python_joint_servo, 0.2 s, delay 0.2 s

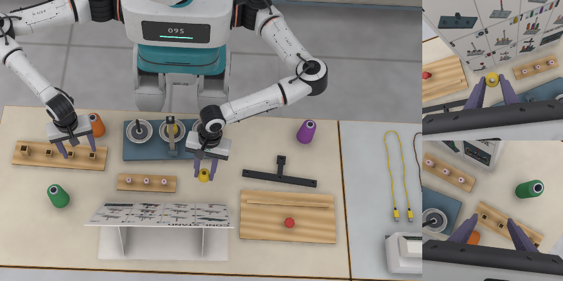R joints 106 65 -112 113 -89 76 -152, 432 -303 128, 8 3 -100, 33 -94 0, 80. L joints 104 32 -105 105 -95 72 -117, 507 106 164, 27 -5 -96, -18 -98 0, 37. Torso joints 355. Base. Camera 1084 93 1677, -42 2 -91, -4 100 4
right.servo_j([1.848, 1.131, -1.951, 1.981, -1.555, 1.332, -2.650])
right.gripper.move(0.080)
left.servo_j([1.820, 0.564, -1.836, 1.824, -1.651, 1.257, -2.046])
left.gripper.move(0.037)
torso.move(0.355)
base.move(0.000, 0.000, 0.000)

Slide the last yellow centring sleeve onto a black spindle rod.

right.servo_j([1.846, 1.131, -1.952, 1.981, -1.557, 1.329, -2.650])
left.servo_j([1.864, 0.364, -1.770, 1.815, -1.573, 1.283, -2.039])
left.gripper.move(0.031)
torso.move(0.357)
